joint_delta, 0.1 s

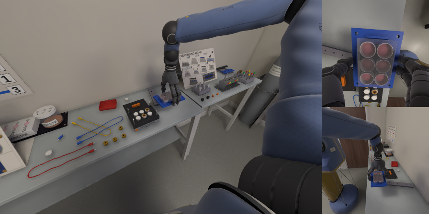R joints 128 49 -127 116 -74 19 -34, 675 -330 140, -1 0 -100, -99 -12 1, 118, tips 0 -71 178, 15 70 179, -15 69 179. Torso joints 617. Base. Camera 133 -40 591, 69 -29 -66, -39 -92 0

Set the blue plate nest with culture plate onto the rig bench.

R484513482495510474482485t500521501i500484501m500487501 B500500500
